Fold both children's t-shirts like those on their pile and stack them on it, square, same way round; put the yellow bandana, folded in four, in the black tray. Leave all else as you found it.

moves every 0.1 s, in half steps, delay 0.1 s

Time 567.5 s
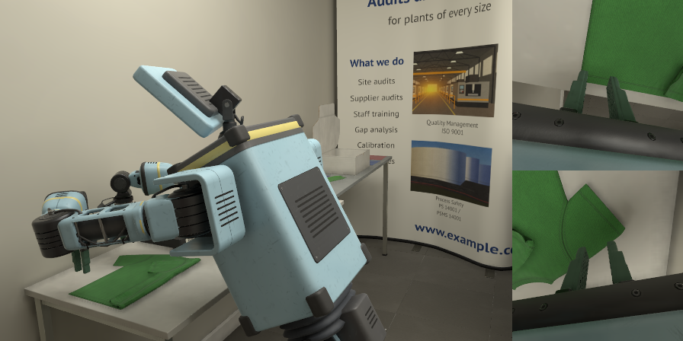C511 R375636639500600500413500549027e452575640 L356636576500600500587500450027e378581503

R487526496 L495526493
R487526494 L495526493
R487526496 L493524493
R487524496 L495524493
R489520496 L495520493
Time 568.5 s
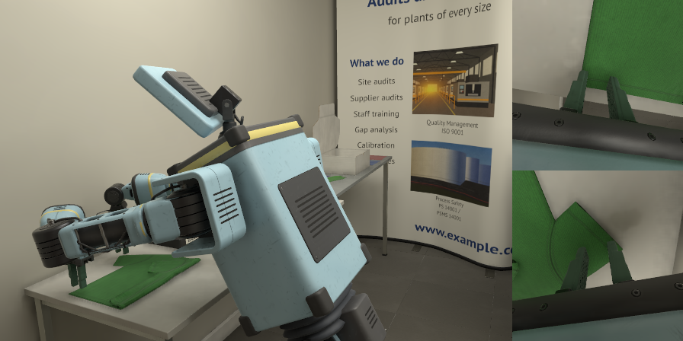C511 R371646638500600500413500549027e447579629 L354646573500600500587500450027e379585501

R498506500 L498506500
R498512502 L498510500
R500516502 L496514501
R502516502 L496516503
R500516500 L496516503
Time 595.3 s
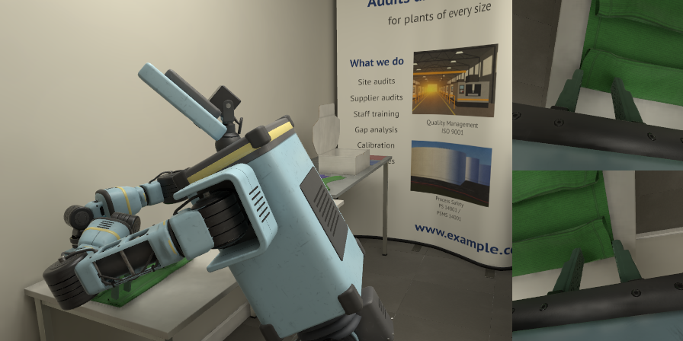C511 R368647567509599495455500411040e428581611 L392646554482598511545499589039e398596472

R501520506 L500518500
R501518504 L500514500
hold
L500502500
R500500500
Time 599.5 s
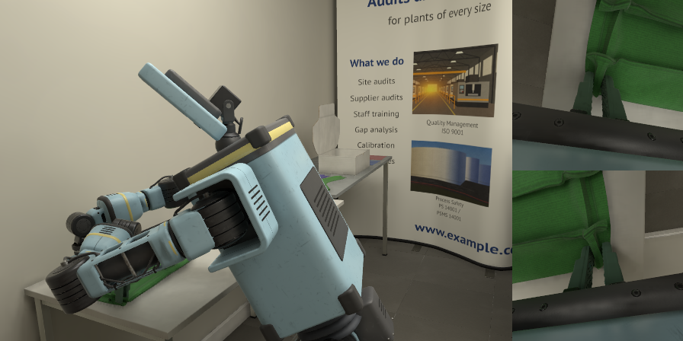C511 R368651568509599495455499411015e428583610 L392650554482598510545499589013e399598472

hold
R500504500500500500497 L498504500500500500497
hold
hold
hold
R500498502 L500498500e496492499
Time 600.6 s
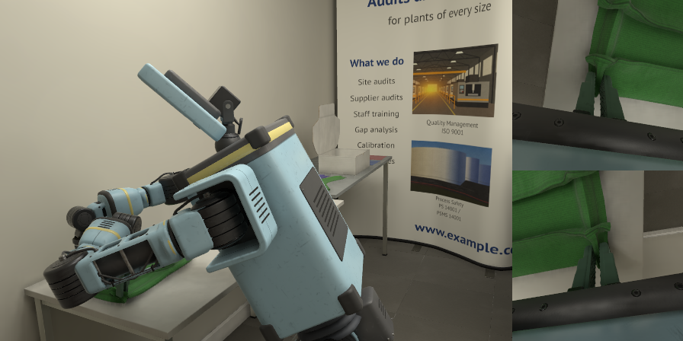C511 R369645570508600495455499411008e428580614 L393643555482598510545499589009e397595473

R506460513 L506460513
R508460515 L507462515
R511464516 L509464517
R509466519498500500500 L509464519498498500500
R511466520496500501500 L509466521496498501500
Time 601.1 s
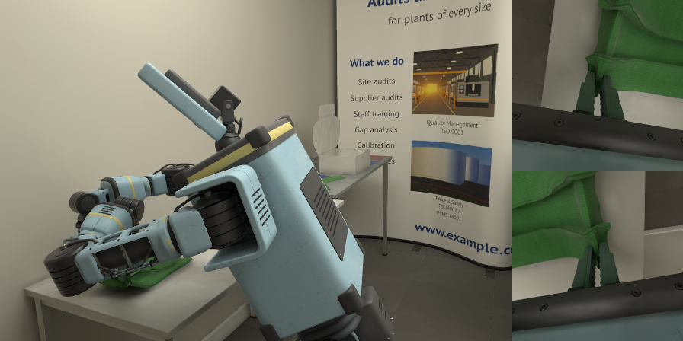C511 R371634574508599494455499411008e430575621 L395633559481598510545500589009e396590479

R512466522496500501500 L512466524494500503500
R512468526496500503500 L514468526
R515470530496500503500 L515470528496500503500
R515474528496500501500 L515474528496500503500e500472538
R512478526496500501500e515486532 L514478526496500503500e500464535
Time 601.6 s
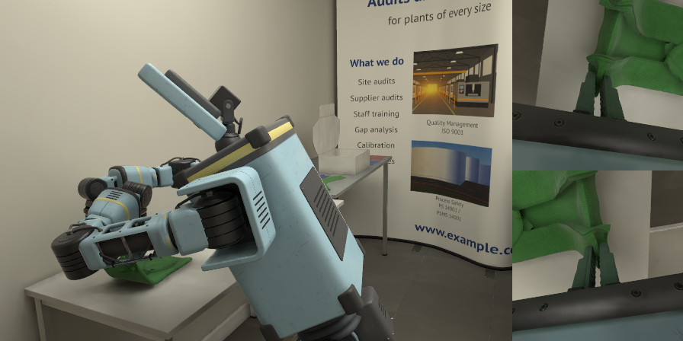C511 R374626581506599491455494411008e434572631 L399625567479598506545504589009e396584489

R509484521 L509482521e500466526
R508488515498500500500 L507488515498500500500e501474518
R505496507 L503496508e500486510
hold
hold
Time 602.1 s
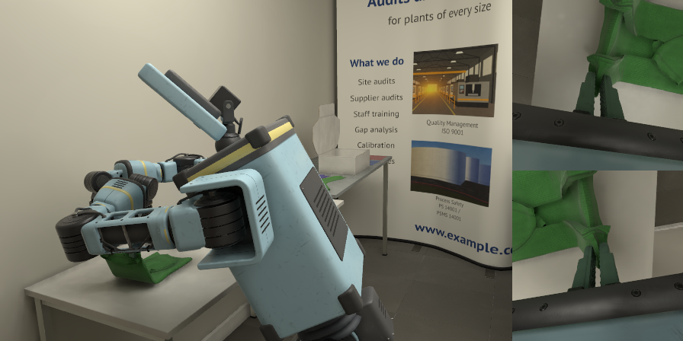C511 R376623585506599489455493411008e436570635 L400622570479598504544506589009e396579494

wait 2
R500500500
B500499500
B499495500
B498489500
B496482500
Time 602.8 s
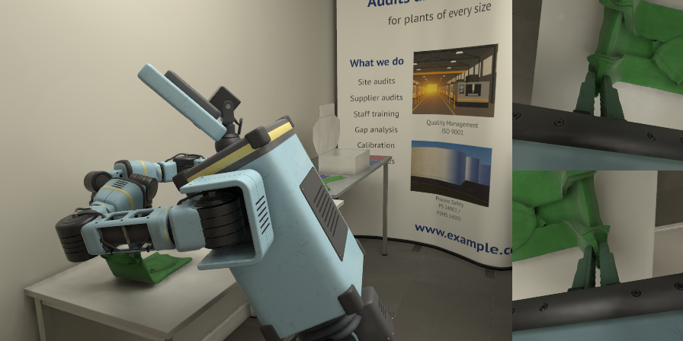C511 R376623585506599489455493411008e437570637 L400622571479598504544506589009e397579495

B495476500
B494471500
B493468500
B492466500
B492465500
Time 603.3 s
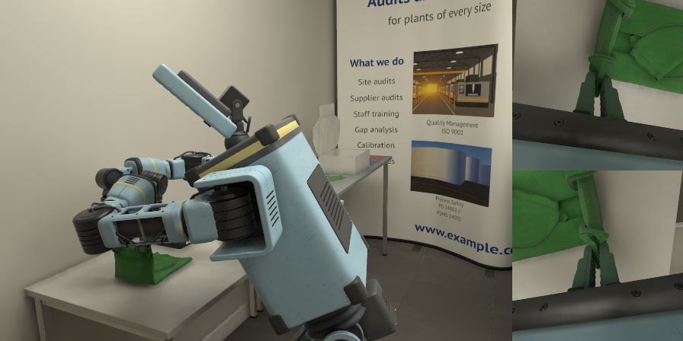C511 R383623599506599489455493411008e444570651 L407622584479598504544506589009e404579510

B493466500
B494468500
B494471500
B495476501
B496481501
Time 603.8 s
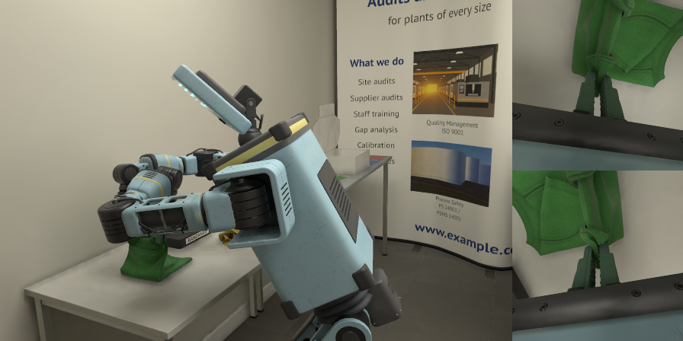C511 R391623615506599489455493411008e451570666 L415622600479598504544506589009e412579525

B497487500
B498494500
hold
hold
hold
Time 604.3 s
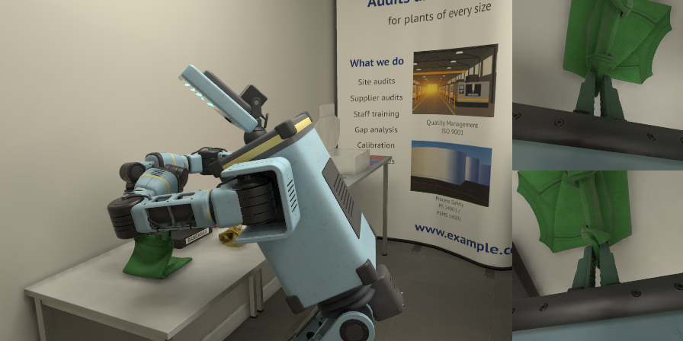C511 R393623618506599489455493411008e453570669 L418622604479598504544506590009e413579528

hold
hold
hold
hold
R503504506 L503504506
R506508511498500500500 L506506511498500500500
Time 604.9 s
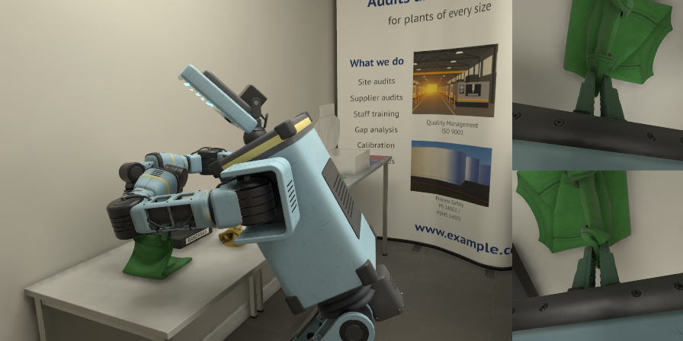C511 R393623618506599489455493411008e453570670 L417622604479598504544506590009e414579528

R509512517496500503500 L509512517496500503500
R510514523494502503500 L510516523495500505500
R512520526492502503500 L512520524494500503500
R513524528492500503500 L514522526494498503500
R512526526494500503500 L514526526495498505500
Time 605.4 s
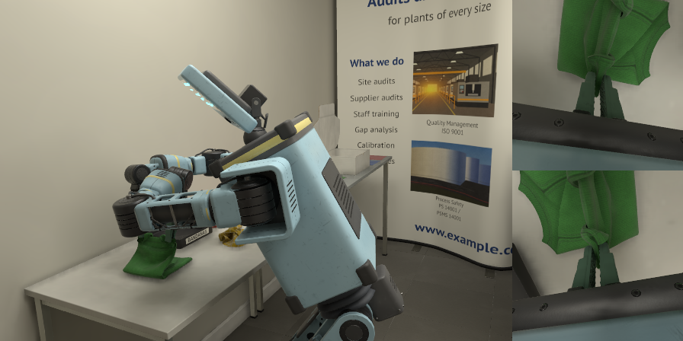C511 R396628624504599485455488412008e458574677 L420626609477597500544510589009e416580536

R512524522495502505500 L514526524493500505500
R512526522493502505500 L512526522494500503500
R509528521492500503500 L509528521494500503500
R509530519494500503500 L509530521494500503500
R509530519496500503500 L509530519496500503500
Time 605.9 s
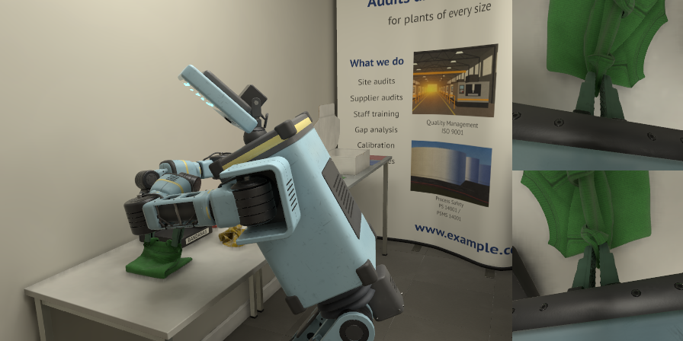C511 R399635630500598479455481413008e465579684 L423633616473596494543517589009e421583545

R509532519496500503500 L511530516496500503500
R509534517496500503500 L509532517496500503500
R506532513496500503500e514510512 L507532515496498503500
R504528512496500501500 L506528511496498503500
R504522510496500501500 L505522507
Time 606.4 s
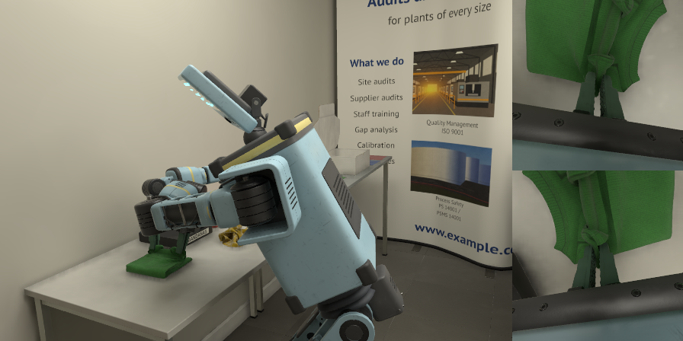C511 R401643635498597476456477413008e469583687 L425642620471595490541522588009e426587551

R503516506 L503516506
R502508502
hold
hold
R497502494 L497502494
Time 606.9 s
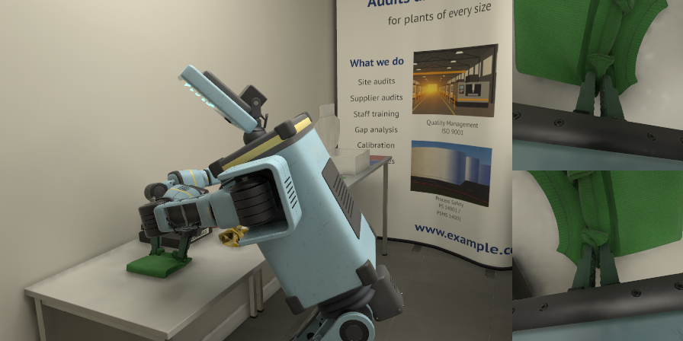C511 R402646636498597474456476414008e470584688 L426645621470595490541522588009e427588552

R492502489 L494502489e492494491
R492502485 L492504485498500500500
R492502485 L492502485
hold
hold
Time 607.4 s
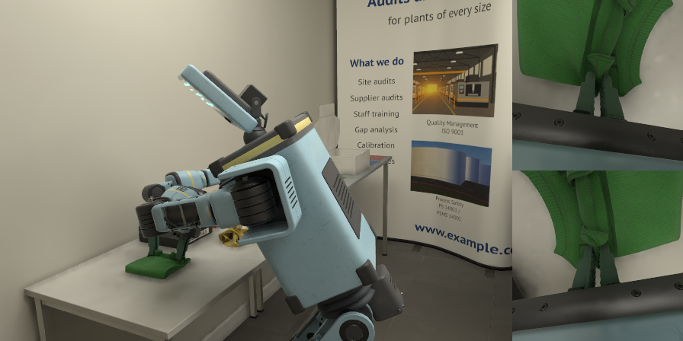C511 R400647633498597474456476414008e468584685 L424645618470595489541523588009e425587549

hold
R500498500500500502528 L500498500500500500527
hold
R500498500
hold
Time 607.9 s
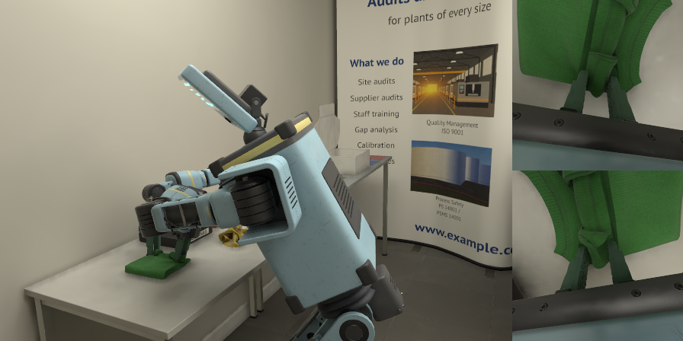C511 R400646633497597474456476414036e468584686 L424645618470595489541523588036e425587549

hold
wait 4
R500500498502500498500 L500498498504500499500
R500500498505500495500 L498498498506500497500
R498498498509500494500 L498500498509502494500
R498498498513500494500 L500500498513502492500
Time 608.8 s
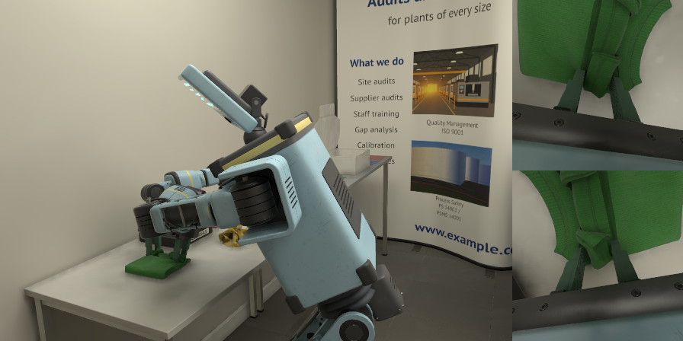C511 R400646632499597478455480413036e466583684 L424645618472596493542519589036e423587547

R500500498515500492500 L500500498515502492500
R500500498518498489500 L498500498518502489500
R500500500522498488500 L498500498520502487500
R498500498522498488500 L498498498522502486500
R498500498522498488500 L500500500522502488500
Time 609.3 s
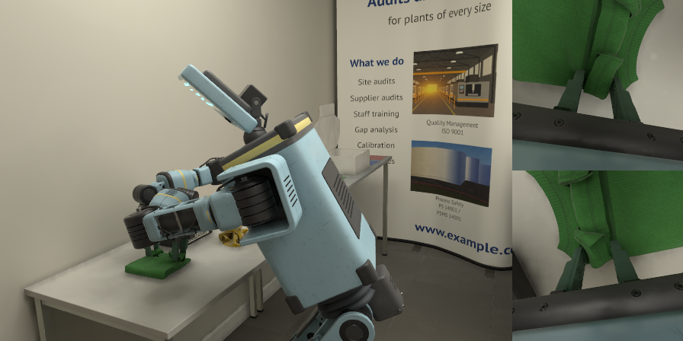C511 R400646632509599495455500411036e459581676 L424644617482598511545499589036e419591536

R500500502520500489500 L500500502520502489500
R506500509515500492500 L506500509515502492500
R509502519511500494500 L511502518509502494500
R513502528507500495500 L514502526507502495500e504502512
R515502530505500495500e506490513 L515502530508500497500
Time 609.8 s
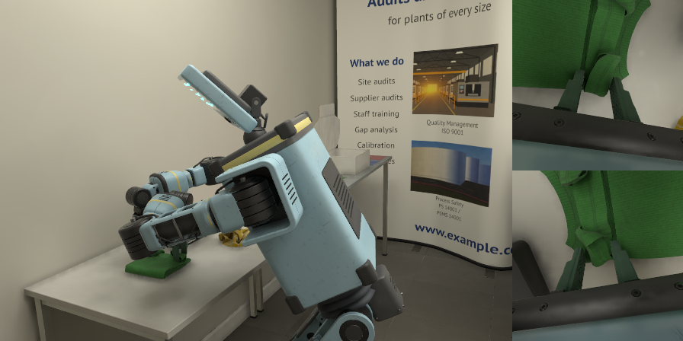C511 R401646635517598508456515412036e456579672 L426645621490597523546484587036e419594532

R517502530504498497500 L515500530504500497500
R517502530 L515502532
R516502536 L516502534
R516502534 L518502534
R515502532 L517502532
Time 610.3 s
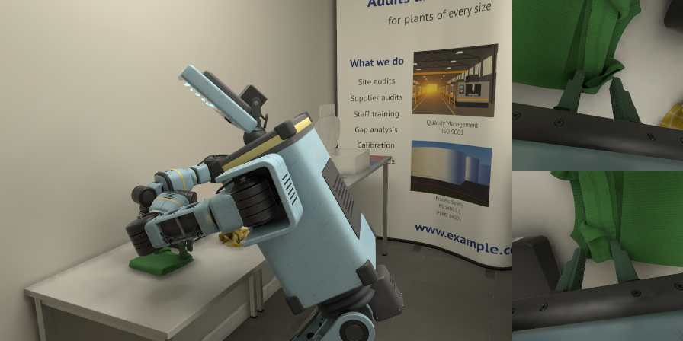C511 R405647644517598510457517411036e460578679 L430645629491596525546482587036e422595540

R515504528 L515502528
R511502520 L511502520
R508500513 L506500513
R503494506496500503500 L503494506496500503500
R500486502493502505500 L500486502493500505500
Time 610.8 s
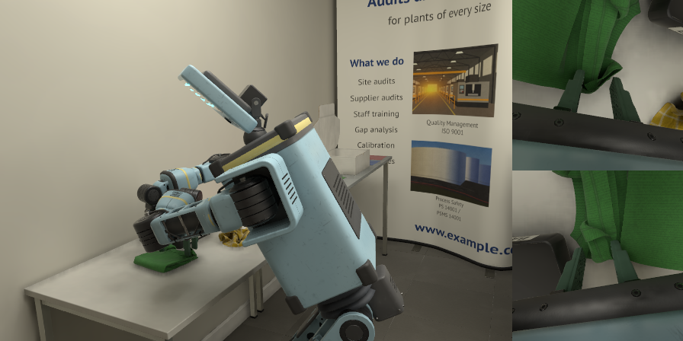C511 R408646649517598509457516411036e464578683 L432645634490597524546483587036e425594546

R500478498491502506500 L500478500493498505500
R497474496492500503500 L500474498493498505500
R497474496494500503500 L499474496492500503500
R497476496494500503500 L500478498494500503500
R497480496 L498482498496500503500e497478507
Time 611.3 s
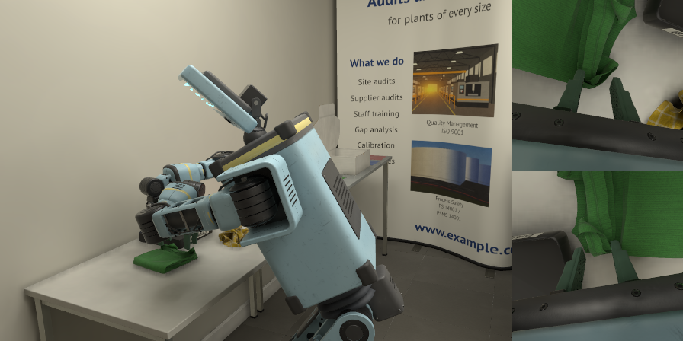C511 R408640648513599502456508411036e466576686 L432639634486597518546491588036e426590549

R497486496498500500500 L500486500e499484504
R500492498498500500500 L500492500498500500500
R500498500
hold
hold
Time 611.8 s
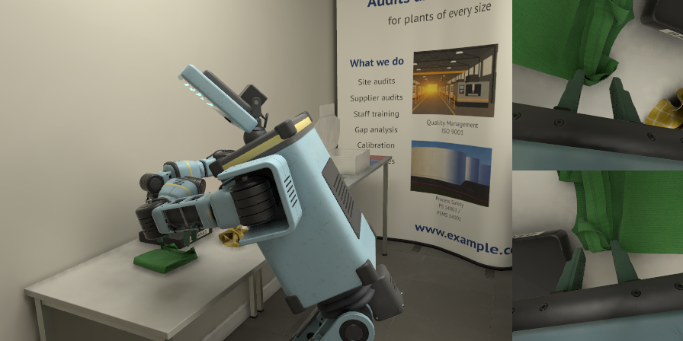C511 R407638648513599501456507411036e467575686 L432637634485598516546492589036e426588550

R500498500500504502497 L495498497500504500534
R500498500500508502500 L490498491502508500500
R500496500500510500500 L488496488502514500500
R500494498500514500497 L485496484500518500500
R500492498500518502500 L481494481500522502500
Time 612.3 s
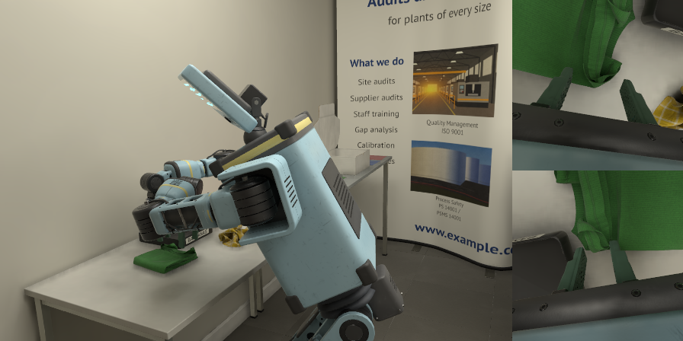C511 R407637648512599500449506414030e467575687 L430636631487598518554492584070e423587546

R500490500500520502497 L478494479502524502500
R500490500500522502500 L476492478502530500500
R500490498500526502497e503488506 L471492474502534500500
R499490496500528502500e505492505 L469494473502536500500
R500490498500530502497e505496505 L471496474502536500500
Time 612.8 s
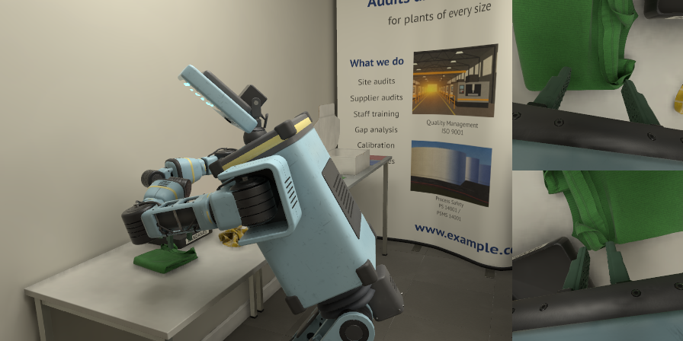C511 R407635647510600498431505428024e468573688 L423634625492597523575491565070e418587537

R500492498501530504500 L472494476502538502500
R502496498500530502497 L474498478502538502500
R499496496500530502500 L474496480502538500500
R499498494502532502497 L475498482502538500500e492492477
R501500492502534502500 L475500486502538502500e493492481
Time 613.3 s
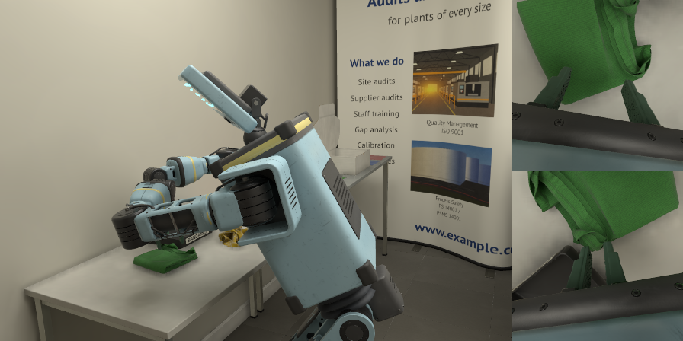C511 R407633647506600497413504451015e469573689 L416633619501597526593490535070e415586529

R502500489502536502497 L476500490503538504500e495496485
R504502489502538502500 L476504490505538503500e496500487
R504500485502540502497 L476504492507538505500
R507504481502540500500 L474506492505540505500
R509504478502538500497 L474506492505540505500
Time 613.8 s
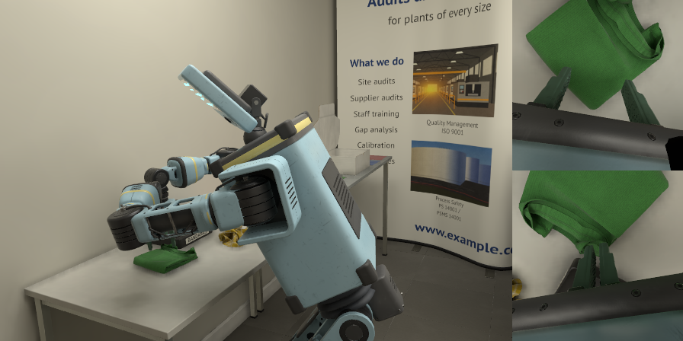C511 R408634643504600497401503485007e469574689 L409634617507596528600493499070e414585525

R509504480502538502500 L475506494507540505500
R509504478502540502500 L477508496507540505500
R509504478502540502500e495498497 L479510497507538505500
R508506476502540502500 L481512497505538505500
R509506478502540500500 L485512496505540505500
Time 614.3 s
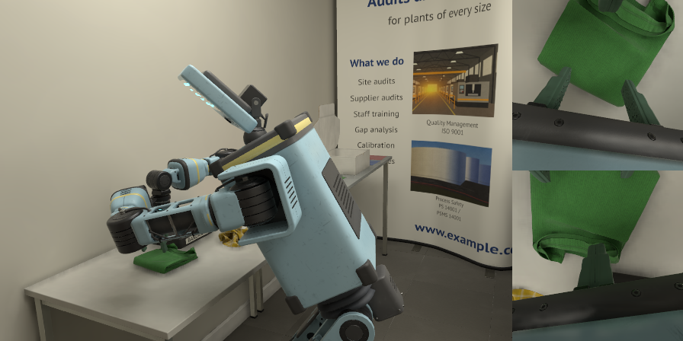C511 R410635637501600499402502521000e468574688 L403636615513595530593499463070e414587524

R509506480502538500500 L490510500507538505500
R507508483502538502500 L494514499505530505500
R507508483502538502500 L496516501503520504500
R506508487500534500500 L500518500502510502500
R505508491500526500500 L500522500
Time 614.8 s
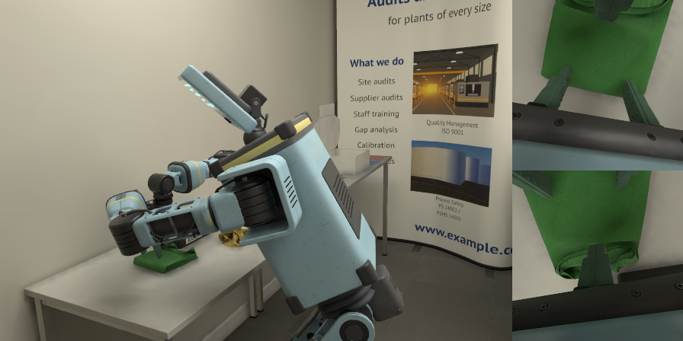C511 R412637632500600500415501553000e467576687 L402640615517594530581504442070e415589526

R503512493500514500500 L500524500
R501512494 L500522500
R501512496 L500520500e502502502
R502512498 L500516500
R502510500 L500512500
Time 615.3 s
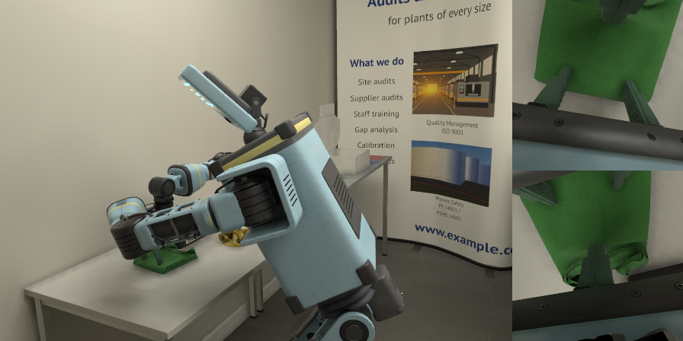C511 R413640631500600500419500558000e467578686 L401645615517594530581504442070e416591526

R500508500 L500512500
hold
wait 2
L500502500
L500504500
hold
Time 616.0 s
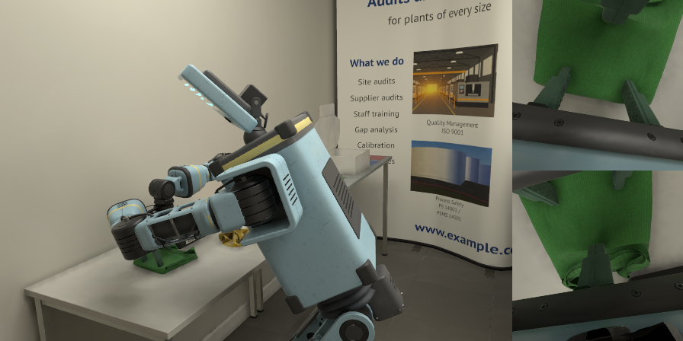C511 R413641631500600500419500558000e467578686 L401647615517594530582504442070e416592526

L500504500
L500502500
hold
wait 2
L500504500
L500506500
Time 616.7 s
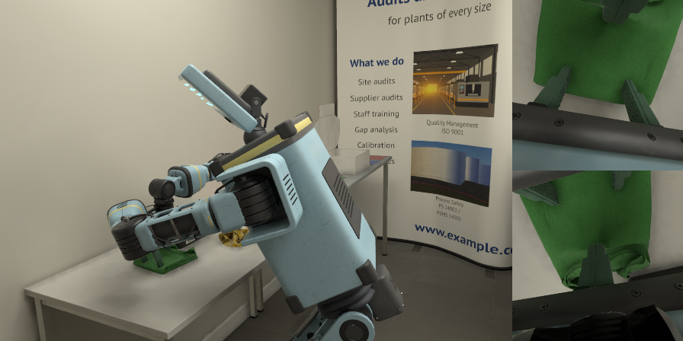C511 R413641631500600500419500558000e467578686 L401647615517594530582504442070e416592526

hold
hold
hold
R500504500
R500510500
R500514500
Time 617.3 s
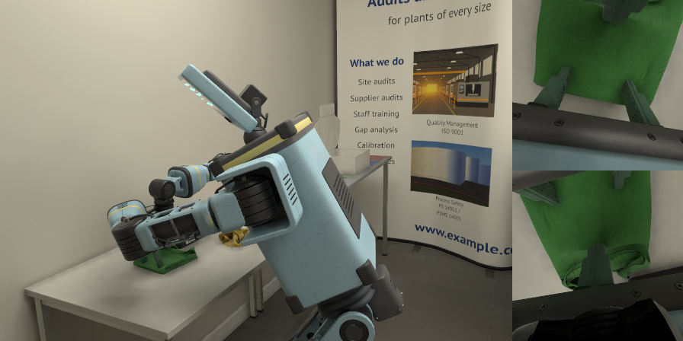C511 R413642631500600500419500558000e467579686 L401648615517594530582504442070e416592526

R500518500
R500520498
R500522498
R500520500e498502498
R500518502
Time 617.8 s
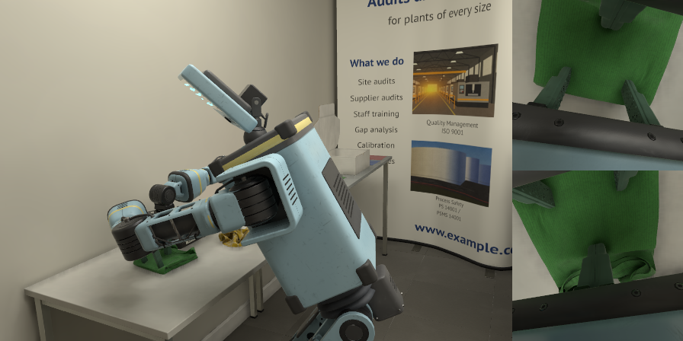C511 R413647631501600500419501558000e467581685 L401648615517594530582504442070e416592526

R503514506
R508510511
R510508515
R513504516
R513504520
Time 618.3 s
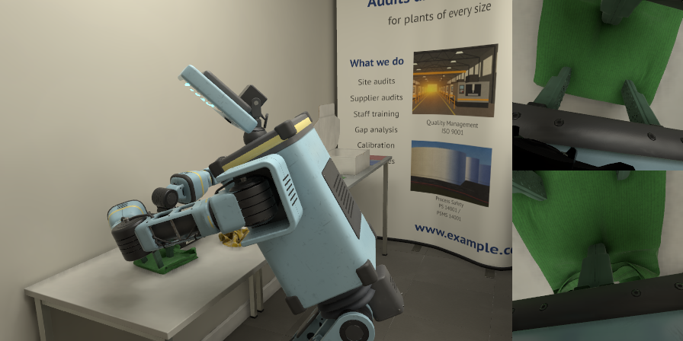C511 R415649634500600500419500558000e469581687 L401648615517594530582504442070e416593526

R516502522
R516502524
R516502524
R518502523
R518502521
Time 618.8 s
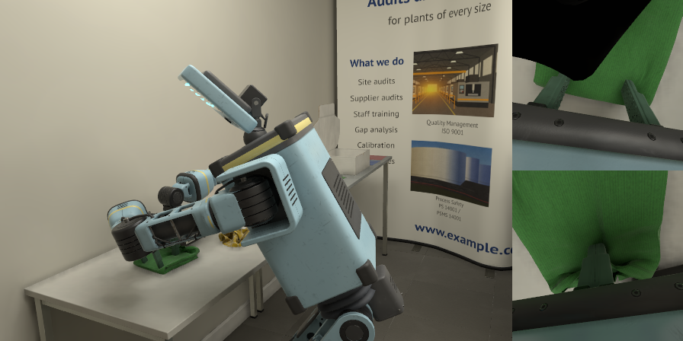C511 R420650640500600500419500558000e474581692 L401648615517594530582504442070e416593526

R516500524
R516500524
R516500524
R516500522
R513500518
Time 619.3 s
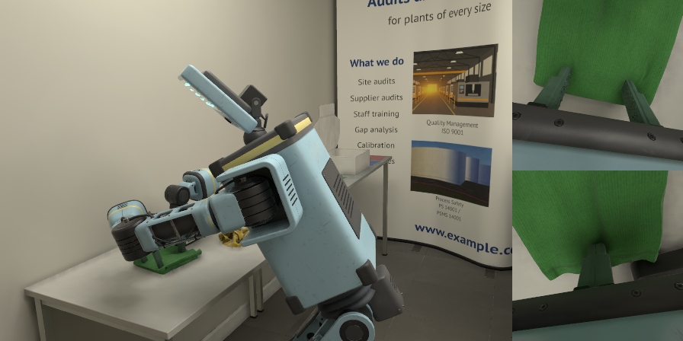C511 R424650646500600500419500558000e480581697 L402648615517594530582504442070e416593526

R508500515
R506492509
R505482505
R503474504
R503470504e503478506
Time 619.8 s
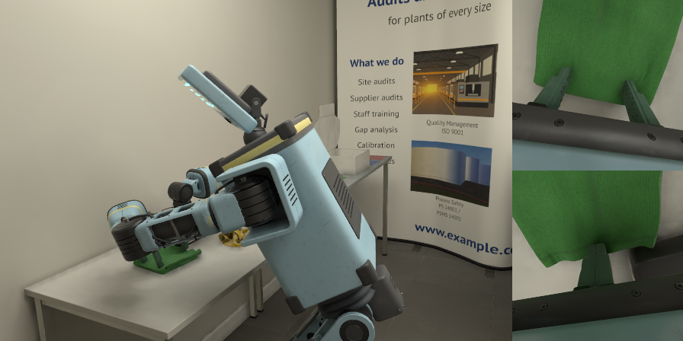C511 R426647648500600500419500558000e483579699 L401648615517594530582504442070e416593526

R502470502
R502470500
R500478500
R498484502
R500492502
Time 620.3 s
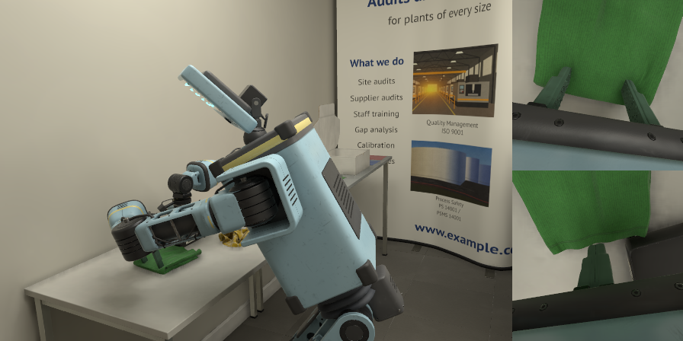C511 R426640649500600500419500558000e483575699 L401648615517594530582504442070e416593526

hold
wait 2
R498498502500500502500 L500502498500502500500
R499492504503500504500 L499502494
R497486507503500504500 L498502490500504500500
R497482509503500506500 L498502488500506500500
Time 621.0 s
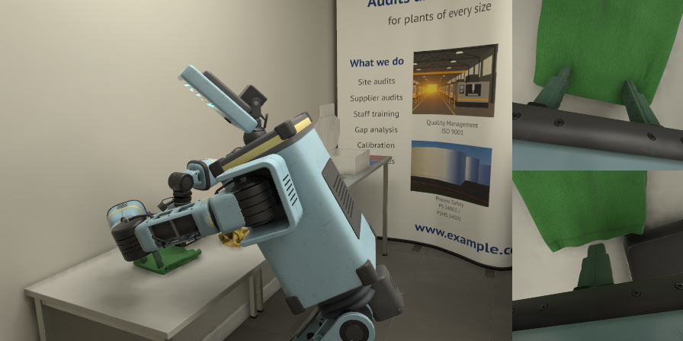C511 R426638649499600501419498558000e484575700 L401648614517594530581504441070e416593525

R498480512503500508500 L498502486500506500500
R496476515505500507500 L499502484500508500500
R497476517505500507500 L499502482500510500500
R497476517505500507500 L501500484500510500500
R499476518503500508500 L504500485500510500500
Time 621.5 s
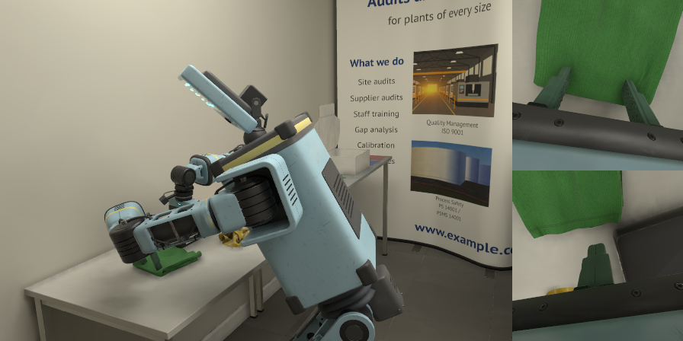C511 R425632653492600505419491558000e487572702 L401648610519594529576504436070e415593522

R499478518504500510500 L508502487500514500500
R501480520506500509500 L510502488500520500500
R501482520506500509500 L515500492498524500500
R499482520506500509500 L517500491500524500500
R499482520506500511500 L517502493500526500500
